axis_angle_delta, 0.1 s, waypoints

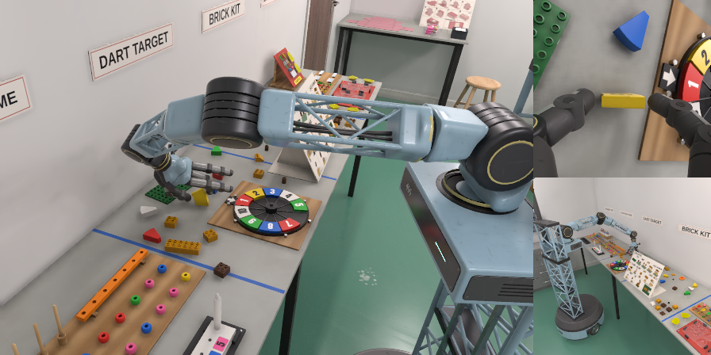R 695 -405 42, -47 -37 -80, -88 13 46, 56, tips 0 -41 176, 30 125 157, 0 39 178, -30 124 157. Base. Camera 521 734 826, -3 -85 -53, -100 0 6

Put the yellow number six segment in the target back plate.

position: 0.0 -0.3 0.1; rotation: 0.89 -0.12 -0.44 12.8; gripper: 5.6; thumb: 0.0 0.0 0.0; index: 0.0 0.0 0.0; middle: 0.0 0.0 0.0; ring: 0.0 0.0 0.0
base: 0.0 0.0 0.0
